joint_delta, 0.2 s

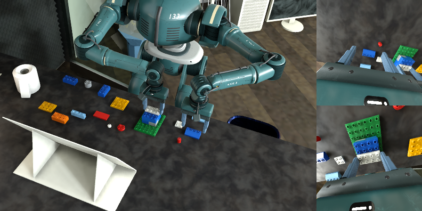R joints 83 3 -94 97 -98 86 94, 354 75 58, 0 0 -100, 0 -100 0, 63. L joints 91 60 -91 109 90 -89 48, 435 278 122, 1 0 -100, 0 -100 0, 74. Torso joints 284. Base. Camera 1390 462 1169, -67 -24 -70, -37 93 4

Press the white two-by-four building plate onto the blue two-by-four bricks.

R499500499500499499500512 B500500500
